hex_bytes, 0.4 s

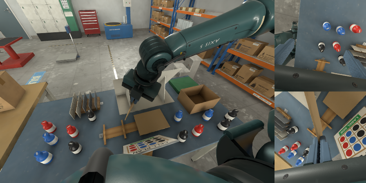R -10 294 268, -24 95 21, 88 30 -37, 3. L -421 263 102, 0 100 1, -29 -1 96, 110. Base. Head -17 43. Camera 585, 0 68 73, 100 0 0

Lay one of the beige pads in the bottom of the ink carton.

BA5A7E67A9139E9E86F7E800800800800800800000800800800800800
